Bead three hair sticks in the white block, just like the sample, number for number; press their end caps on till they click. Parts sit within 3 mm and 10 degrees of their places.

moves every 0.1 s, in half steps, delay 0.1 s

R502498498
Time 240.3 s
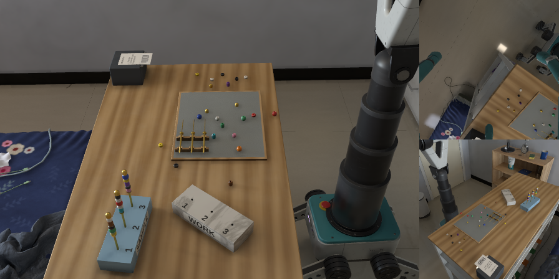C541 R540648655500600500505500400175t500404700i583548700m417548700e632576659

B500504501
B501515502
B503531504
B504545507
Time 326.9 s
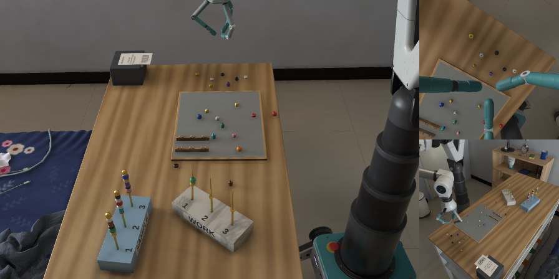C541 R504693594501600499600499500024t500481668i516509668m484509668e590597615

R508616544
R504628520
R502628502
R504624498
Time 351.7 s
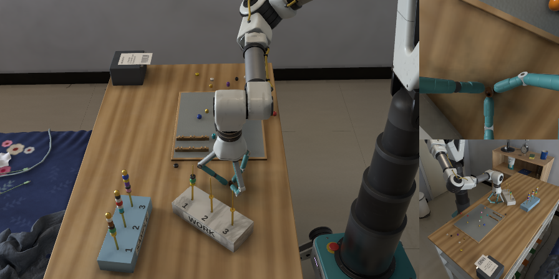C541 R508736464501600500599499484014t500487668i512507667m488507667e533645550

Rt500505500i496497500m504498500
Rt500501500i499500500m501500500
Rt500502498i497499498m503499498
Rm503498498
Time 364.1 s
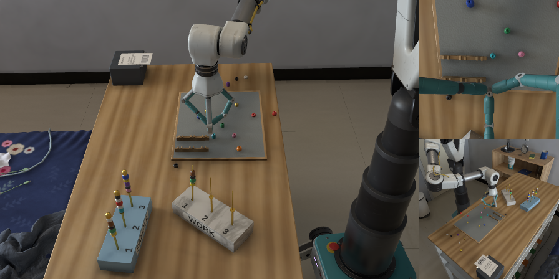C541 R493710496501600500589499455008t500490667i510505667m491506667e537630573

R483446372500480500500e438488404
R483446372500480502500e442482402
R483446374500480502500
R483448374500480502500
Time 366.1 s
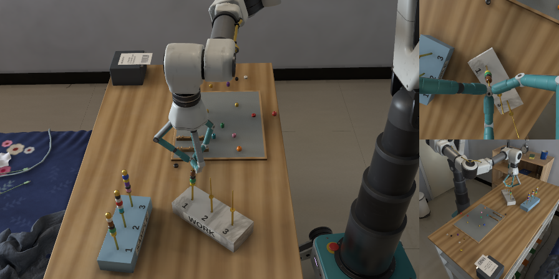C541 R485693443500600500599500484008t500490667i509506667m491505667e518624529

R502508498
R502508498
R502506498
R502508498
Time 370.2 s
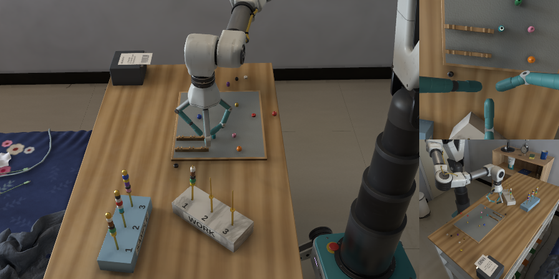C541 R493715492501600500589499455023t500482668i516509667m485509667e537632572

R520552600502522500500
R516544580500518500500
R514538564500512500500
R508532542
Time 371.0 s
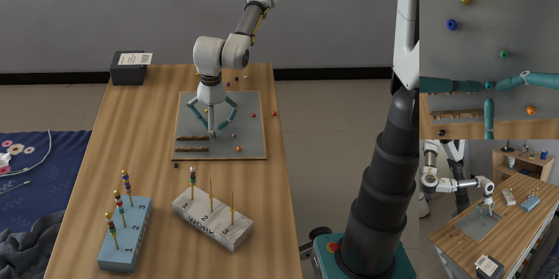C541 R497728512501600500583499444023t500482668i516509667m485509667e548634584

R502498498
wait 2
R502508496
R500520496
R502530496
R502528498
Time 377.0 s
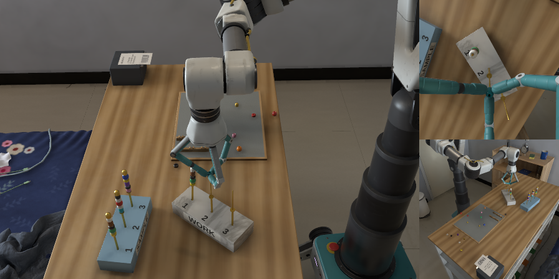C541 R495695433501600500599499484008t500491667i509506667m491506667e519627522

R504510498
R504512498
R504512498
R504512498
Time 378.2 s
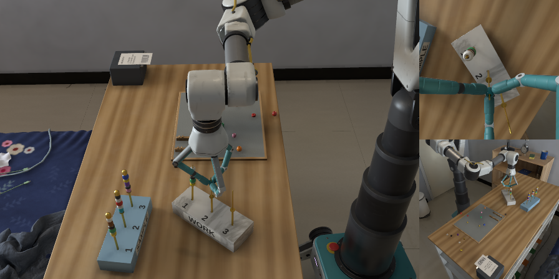C541 R496702433501600500599499484008t500491667i509506667m491506667e520631522

R504512498
R504512498
R502512498
R502512498
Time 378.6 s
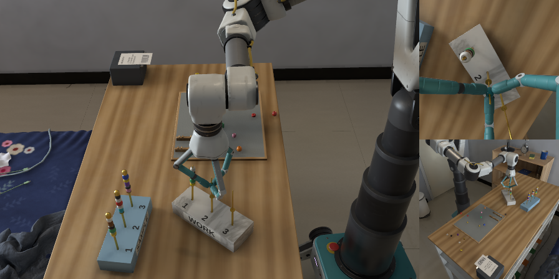C541 R496705433501600500599499484008t500491667i509506667m491506667e521632522

R502512498
R504512498
R504512500
R504514500
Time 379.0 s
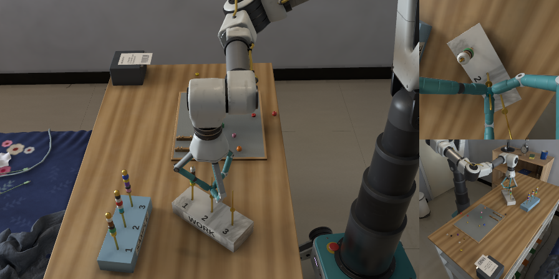C541 R496707433501600500599499484008t500491667i509506667m491506667e521633521

R504514500
R504514500
R504512498
R504512498
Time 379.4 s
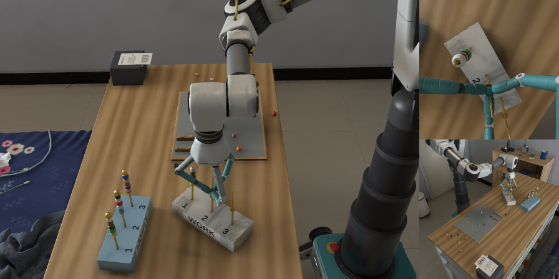C541 R497710433501600500599499484008t500491667i509506667m491506667e522634522

hold
hold
hold
hold
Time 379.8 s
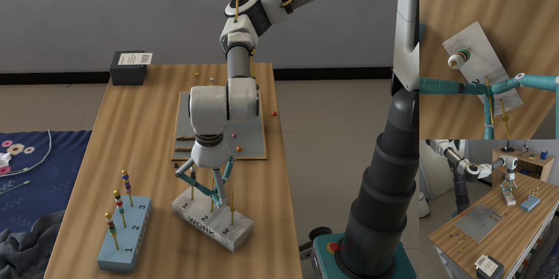C541 R497711433501600500599499484008t500491667i509506667m491506667e522635521

hold
hold
Rt500501500i499499499m502499499
Rt500501500i499500500m501500500
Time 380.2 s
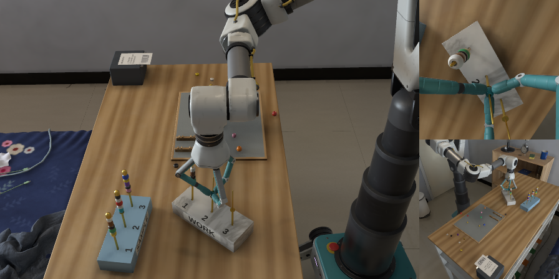C541 R497711433501600500599499484008t500491667i509506667m491506667e522635521

Rt500499500i501501500m499501500
Rt500498500i502501500m498501500
Rt500497500i503501500m498501500
Rt500497500i503501500m497501500
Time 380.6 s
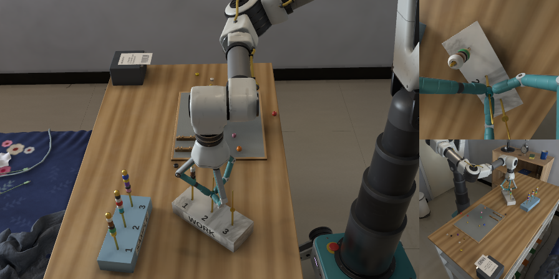C541 R497711433501600500599499484011t500489668i511507667m489507668e522635521

Rt500493500i505503500m495503500
Rm496502500
Ri502501500
hold
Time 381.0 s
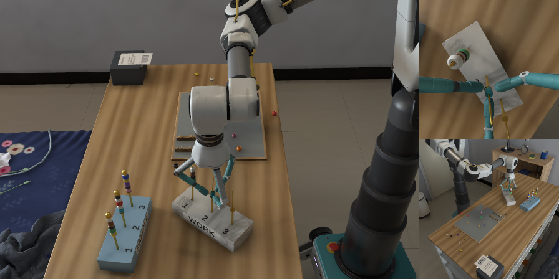C541 R497711433501600500599499484023t500482668i516509667m484509668e522635521

R502484498
R502458498e490476504
R500424498
R500394498
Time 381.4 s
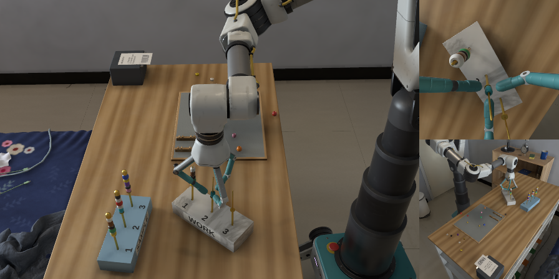C541 R497708433501600500599499484024t500481668i516509667m484509668e521632522

R502380506
R502378520
R502400548
R500432580502498500500
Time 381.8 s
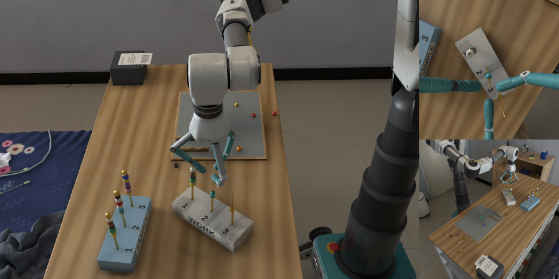C541 R497688435500600500599500484024t500481668i516509667m484509668e518623526

R500462606
R501484624
R501494630500498498500
R503498632
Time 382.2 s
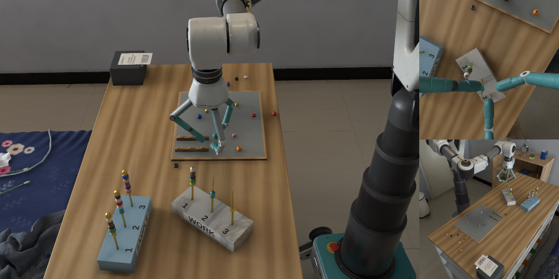C541 R496681454500600500599500485024t500481668i516509667m484509668e520621545

R503500630
R501504630502498500500
R501510630
R501518630502496500500
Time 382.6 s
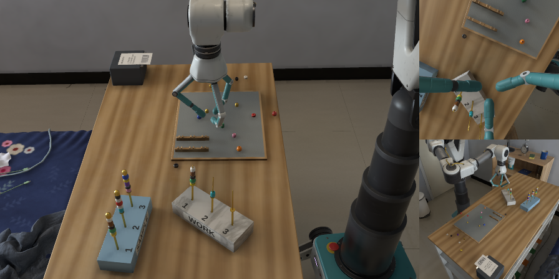C541 R496682477500600500599500486024t500481668i516509667m484509668e528620565

R501524628
R501532626e568486600
R500538624500498500500
R500544622
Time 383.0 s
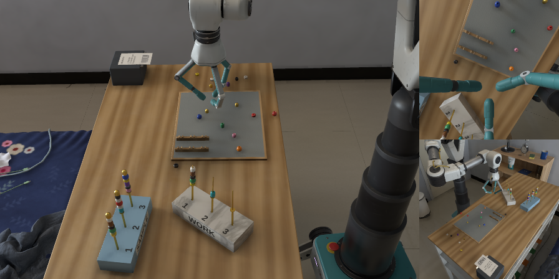C541 R496687500500600500599500487024t500481668i516509667m484509668e540619583

R500548620500498500500
R500552620502498500500
R500552620
R500554620502498500500
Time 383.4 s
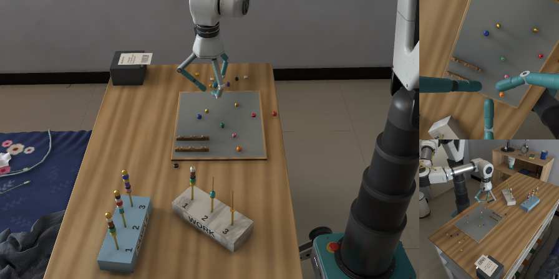C541 R495696521501600500599499489024t500481668i516509667m484509668e552618595

R500552620
R500552620500498500500
R500552620
R500552620500498502500
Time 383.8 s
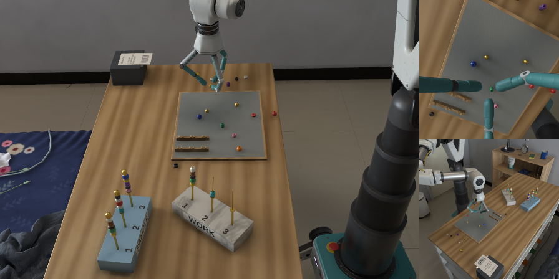C541 R495705542501600500599499490024t500481668i516509667m484509668e563616603

R500552620
R502552620502498502500
R500550620
R500552618502498500500
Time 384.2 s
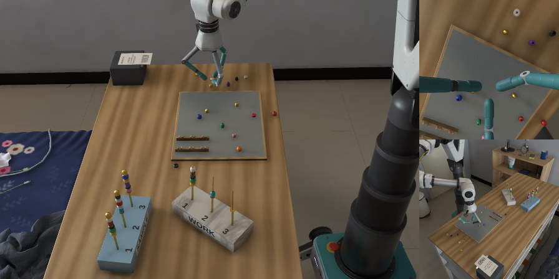C541 R495715563501600500600499491024t500481668i516509667m484509668e571614607

R500548614500498500500
R502546606e516492508
R500540592500498502500
R502534572
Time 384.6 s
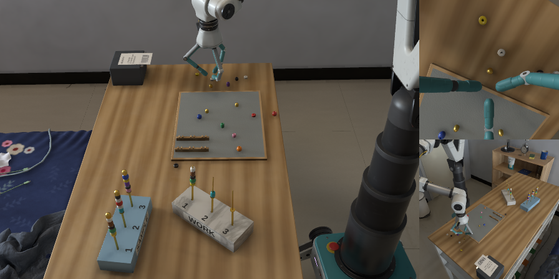C541 R495724583501600500600499492024t500481668i516509667m484509668e574613609

R500530550502498502500
R502528534
R502524520
R502514508
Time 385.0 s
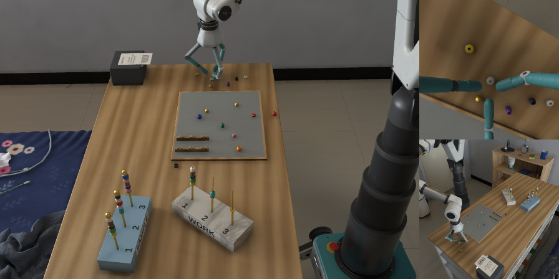C541 R494730592501600500600499493024t500481668i516509667m484509668e574614609

hold
hold
hold
hold
R502510496
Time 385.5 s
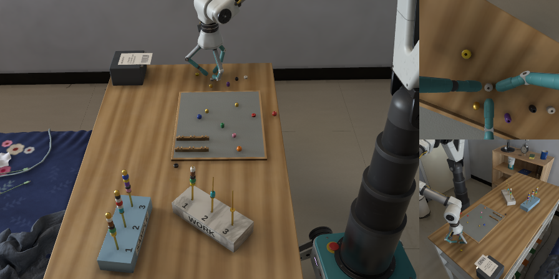C541 R494731593500600500600500493024t500481668i516509667m484509668e574614608

R504522492
R504530492
R502526494
R502516498
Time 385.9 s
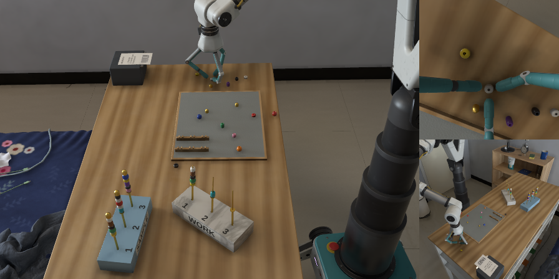C541 R495735592500600500600500493024t500481668i516509667m484509668e573616607

hold
hold
Rt500502500i498499500m503499500
Rt500504500i496498500m505497500
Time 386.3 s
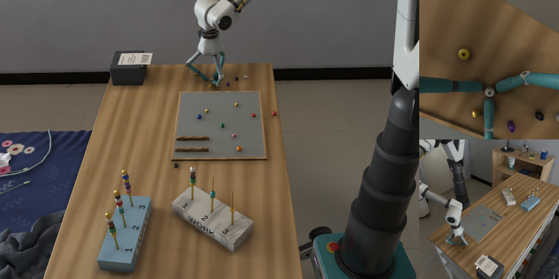C541 R494737592500600500600500493022t500482667i515509667m485509668e573617607

Ri496498500
Rt500504501i496498500m504497500
Rt500504501i496497500m504497500
Rt500504501i496497500m504498500
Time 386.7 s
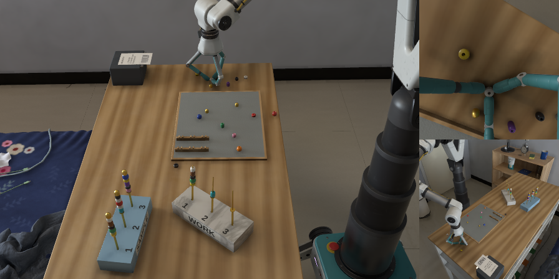C541 R494737592500600500600500493011t500488667i511506668m490505668e573617607

Rt500499500i499499499m501500499
Rt500501499i497499498m503499498
hold
R504496498
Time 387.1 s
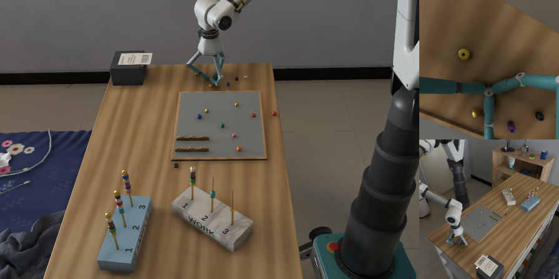C541 R494737592500600500600500493010t500488667i510506667m491505667e573617607

R504492496
R504476480
R502458456
R504450420
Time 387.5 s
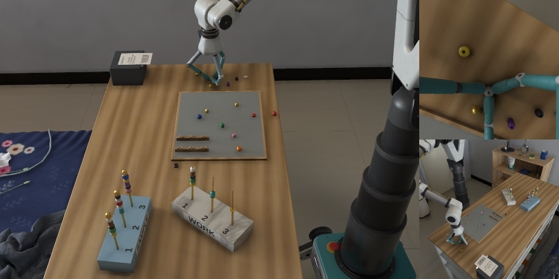C541 R495734590500600500600500493010t500488667i510506667m491505667e573616608

R504452392500502500500
R505458374
R503460368
R505462366500502498500
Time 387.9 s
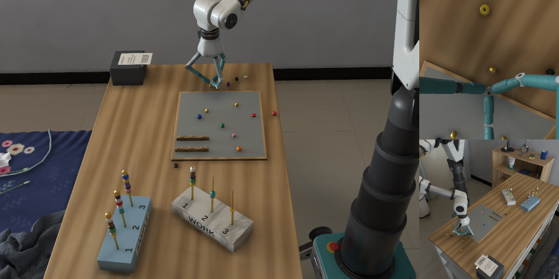C541 R495727570500600501600500492010t500488667i510506667m491505667e571616606

R503460366e460514476
R505462366500504500500e458514474
R503462366
R505462366
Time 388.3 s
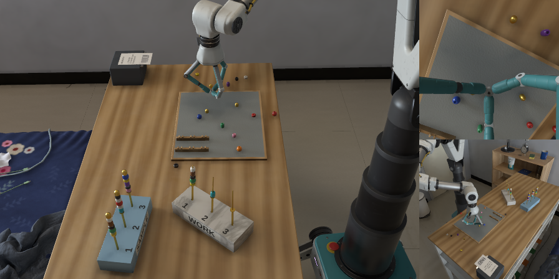C541 R496720547500600501600500490010t500488667i510506667m491505667e563619602

R503462366498502498500
R503462368
R505462368
R505462366500502500500
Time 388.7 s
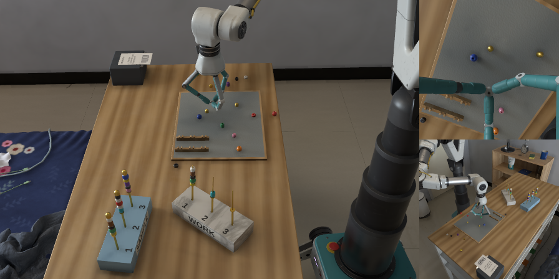C541 R496714524501600500599499489010t500488667i510506667m491505667e553624593

R505462366
R505462366500502500500e434516428
R503460366500502500500
R503460368
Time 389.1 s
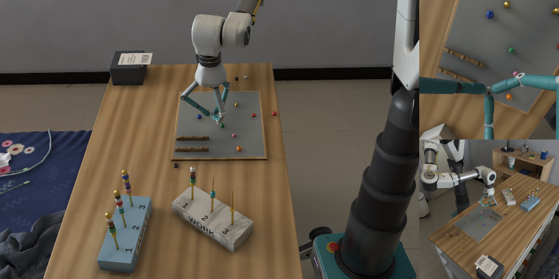C541 R496708501501600500599499488010t500488667i510506667m491505667e541628580

R505462368500502500500
R505464368500502500500
R505462366
R505462366500502500500
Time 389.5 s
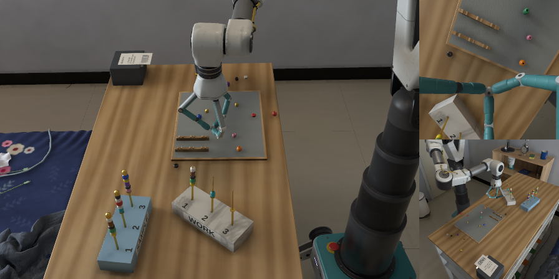C541 R497702479501600500599499487010t500488667i510506667m491505667e531630563

R505462368
R505462368498504502500
R505462368
R505464374
